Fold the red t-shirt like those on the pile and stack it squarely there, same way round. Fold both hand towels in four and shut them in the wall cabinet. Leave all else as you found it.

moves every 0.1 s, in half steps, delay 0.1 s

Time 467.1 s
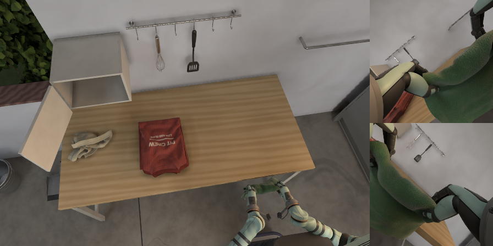C562 R628854340483581557487441580007t514528605i517547605m503548604e704856268 L590854335508580560513559420005t514469604i517452604m503451604e541841234

hold
hold
hold
hold
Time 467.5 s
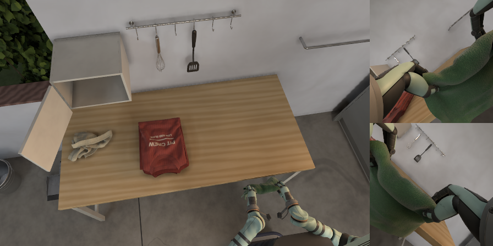C562 R628854340483580557487441580007t514528605i517547605m503548604e704856268 L590854335508580560513559420005t514469604i517452604m503451604e541841234

hold
hold
hold
hold
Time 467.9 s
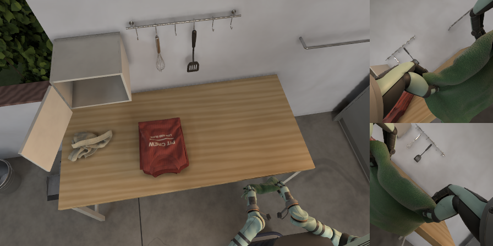C562 R628854340483580557487441580007t514528605i517547605m503548604e704856268 L590854335508580560513559420005t514469604i517452604m503451604e541841234

hold
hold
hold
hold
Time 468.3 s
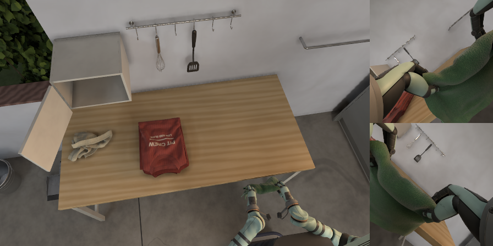C562 R628854340483580557487441580007t514528605i517547605m503548604e704856268 L590854335508580560513559420005t514469604i517452604m503451604e541841234

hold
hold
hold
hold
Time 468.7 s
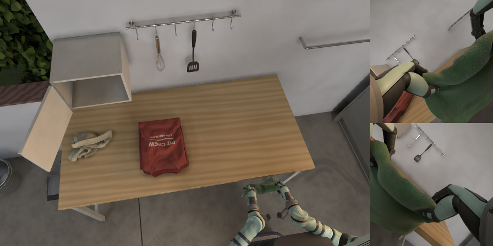C562 R628854340483580557487441580007t514528605i517547605m503548604e704856268 L590854335508580560513559420005t514469604i517452604m503451604e541841234

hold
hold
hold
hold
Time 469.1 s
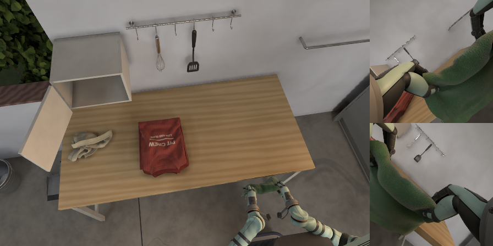C562 R628854340483580557487441580007t514528605i517547605m503548604e704856268 L590854335508580560513559420005t514469604i517452604m503451604e541841234

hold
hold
R530514508497500500500 L530514508497500500500
R559532518494500499500 L559532518496500501500
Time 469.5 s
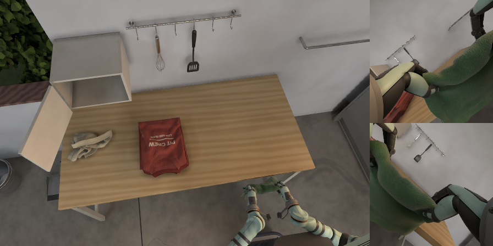C562 R629855340483581557487441580007t514528605i517547605m503548604e707856268 L591855335508580560513559420005t514469604i517452604m503451604e543843236

R571538521493500500500e563496503 L570538520494500502500
R571538521493502500500e564492504 L571536519493500500500
R567538519493502497500 L569536518493498500500
R561536521493500497500 L561534521493500500500e559524529
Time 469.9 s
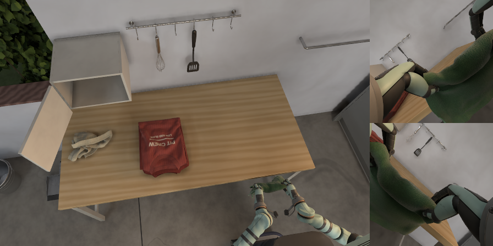C562 R642863344484583553487445582007t514528605i517547605m503548604e717855269 L604863339507582557513556418005t514469604i517452604m503451604e553849241

R534522535492500499500t504538479 L534522535492500499500
R504508551489500498500 L504508548489500498500
R490502558489500498500 L488502557489500498500
R488500557489500498500e480488555 L487502558489500498500
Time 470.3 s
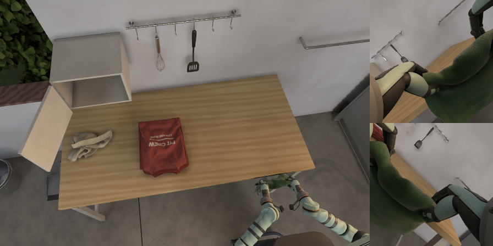C562 R649869354485587547486451586007t514528605i517547605m503548604e721853276 L612869349507586550514549414005t514469604i517452604m503451604e561850254

R491498550489500498500e483486553 L489498551489500498500
R495496545489500498500m501489495e483486546 L492496545489500498500
R493496542489500498500e481484543 L493496542489500498500
R493498542489500498500 L493498542489500498500
